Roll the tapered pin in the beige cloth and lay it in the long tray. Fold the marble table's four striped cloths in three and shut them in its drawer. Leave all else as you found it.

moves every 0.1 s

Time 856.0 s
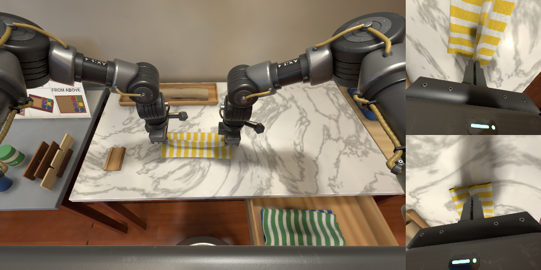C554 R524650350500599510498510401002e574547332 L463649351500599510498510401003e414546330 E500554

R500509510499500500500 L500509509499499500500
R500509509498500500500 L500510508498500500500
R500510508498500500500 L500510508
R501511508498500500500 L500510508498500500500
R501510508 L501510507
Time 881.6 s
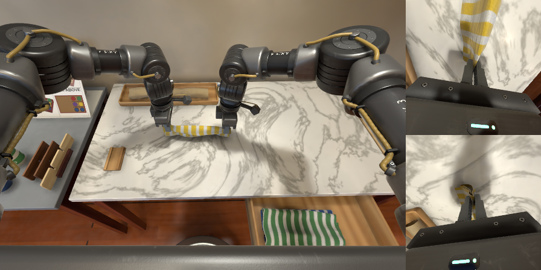C554 R522644361500600501497501400010e570551333 L466644363500600500497500400006e420550331 E500554

R500476503499500500500 L500477502
R500474502e500477500 L500474501
R500473501500499499500e499473499 L500472500e501477499
R500473500e498472498 L500472499500499500500e501472498
R500475500 L500475498e500474497
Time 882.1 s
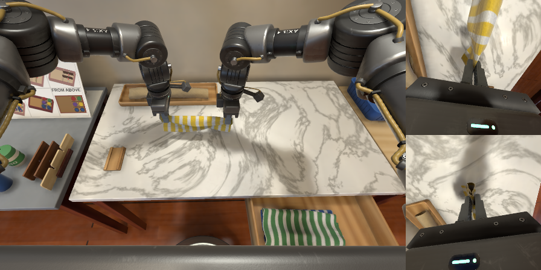C554 R522631362501600501499501400010e570540332 L466631363500600500499500400006e420539331 E500554

R500479501 L500480500
R500487500499499500500 L500488500
R500495500 L500494500
hold
hold
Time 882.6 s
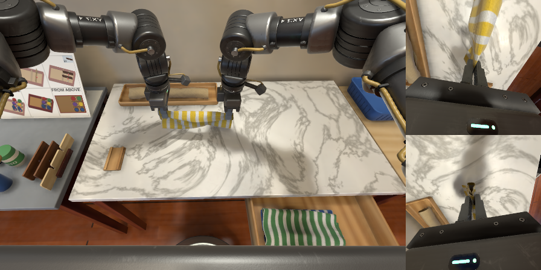C554 R522626362501600500499500400010e570535332 L466626363500600500499500400006e419534330 E500554

hold
hold
hold
hold
hold
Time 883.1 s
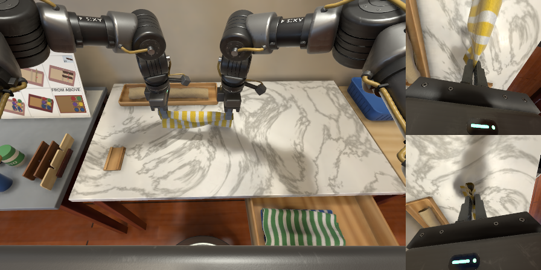C554 R522626362501600500499500400010e570535332 L466626363500600500499500400006e419534330 E500554

hold
R501500499
hold
hold
R500500500
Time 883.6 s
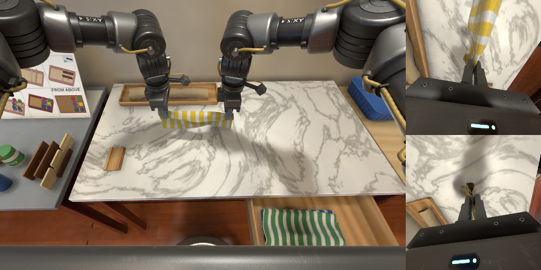C554 R522626362501600500499500400010e570535332 L466626363500600500499500400006e419534330 E500554

L500500500
hold
B499500495
B497500486
B495500475
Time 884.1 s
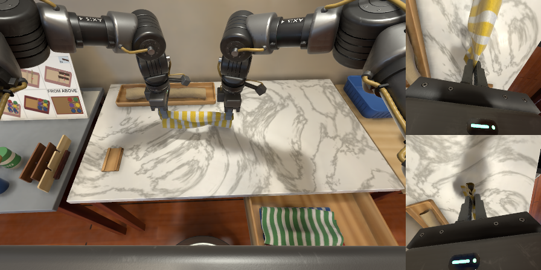C554 R522626362501600500499500400010e569535332 L466626363500600500499500400006e419534329 E500554

R502499499 L502499499 B493500465
B491500456
R502500499501501501500 L502499500 B490500448
B488501440
R501500500500500500500 L501500499 B487501433
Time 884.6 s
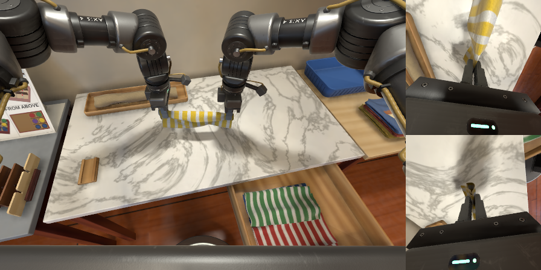C554 R522626362500600501499501400009e568535334 L466626363500600500499500400006e417534328 E500554

R502499499 L502499499 B486501428
B485501423
R501499499 B484501421
B483501420
B483501418
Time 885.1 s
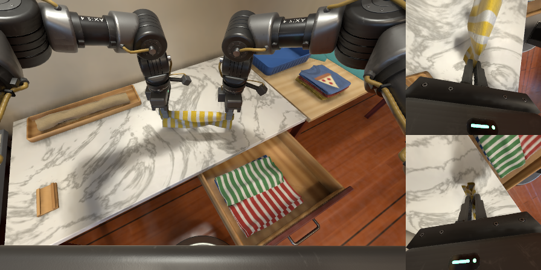C554 R523626362500600500499500400009e567535334 L466626363500600500499500400006e417534328 E500554

B484501418
L500500499 B484501420
B485501424
B486501429
B487501434
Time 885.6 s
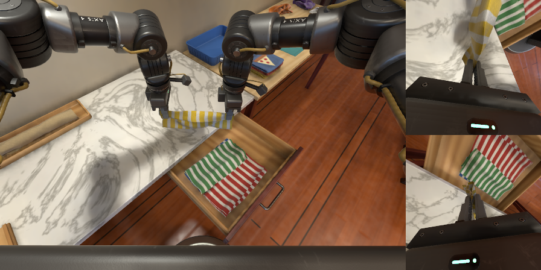C554 R523626362500600500499500400009e568535334 L466626363500600500499500400006e417534329 E500554

B488501442
B490501450
R499500500 L499500500 B492501460
L498500500 B493500468
R498500500 B495500478
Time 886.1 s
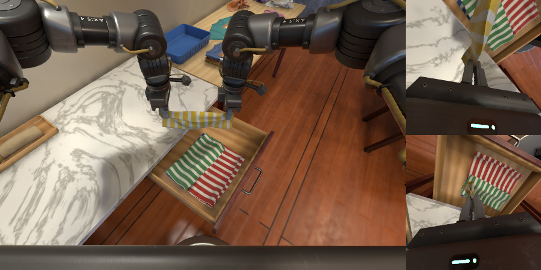C554 R522626362500600500499500400006e570535332 L466626363500600500499500400006e420534330 E500554

R498500500500500500497 L498500500 B498500489
R498500500 L498500500
hold
R499500501500500500505
hold
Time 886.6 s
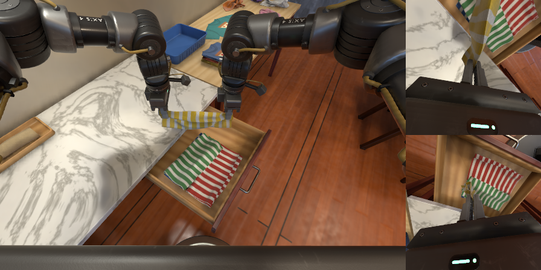C554 R522626362500600500499500400005e571535331 L466626363500600500499500400006e420534330 E500554

hold
hold
hold
L499500500
hold
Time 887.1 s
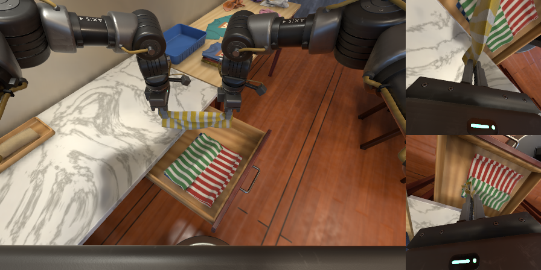C554 R522626362500600500499500400005e571535332 L466626363500600500499500400006e420534330 E500554

hold
hold
R500501501500497500500 L501501495500497500500
R500504502501493500500 L501503489501493500500
R499506504501489500500 L502506482501489500500
R498507505501486500500 L503507477501486500500e492504498
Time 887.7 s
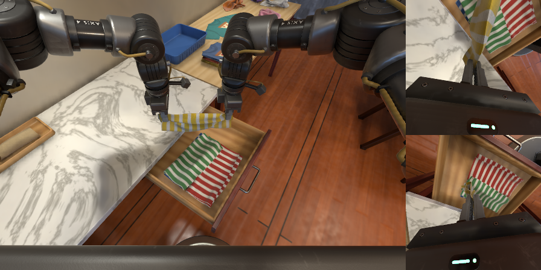C554 R522627363500600501508501400005e570536332 L466627359500600501509501400006e417536330 E500554

R498508505501483500500 L504508474501484500500e496500498
R498508505502482500500 L504508473501483500500e498502499
R497507506502483501500 L506507473501483500500e499503500
R495509506502483501500 L507510472501483501500e502508502
R494509505502483501500 L508509474502483501500
